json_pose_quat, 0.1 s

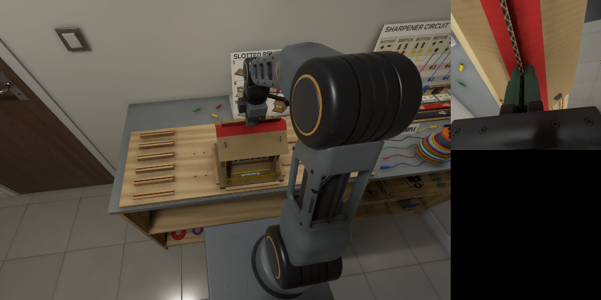R 466 4 247, 1 0 -100, -100 1 -1, 3. Base. Head -8 55. Camera 11 156 753, 57 -8 -82, -14 -99 0
{"arm": {"position": [0.466, 0.004, 0.247], "rotation": [0.000, -0.705, 0.709, -0.003], "gripper": 0.003}, "base": [0.000, 0.000, 0.000], "head": [-0.141, 0.959]}

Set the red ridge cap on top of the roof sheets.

{"arm": {"gripper": 0.018}, "head": [-0.142, 0.959]}
